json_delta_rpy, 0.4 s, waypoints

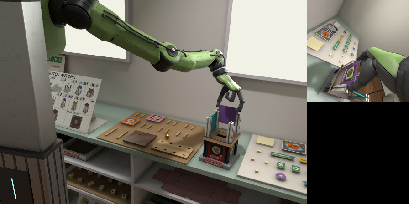R 367 -686 241, -19 7 -98, -44 -90 2, 79, tips 15 -3 125, 24 94 125, 6 88 125, -10 42 59. Base. Camera -817 -633 685, 91 22 -35, 24 -97 1

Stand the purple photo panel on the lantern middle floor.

{"arm": {"position": {"x": 0.2, "y": -0.5, "z": -8.4}, "rotation": {"roll": -0.1, "pitch": -0.2, "yaw": 0.0}, "grip": 0.80, "thumb": {"thumb_x": 0.0, "thumb_y": 0.5, "thumb_z": 0.0}, "index": {"index_x": 0.0, "index_y": 0.1, "index_z": 0.0}, "middle": {"middle_x": 0.0, "middle_y": 0.8, "middle_z": 0.0}, "ring": {"ring_x": 0.0, "ring_y": -1.5, "ring_z": 1.2}}, "base": {"forward": 0.0, "left": 0.0, "turn_left": -0.1}}
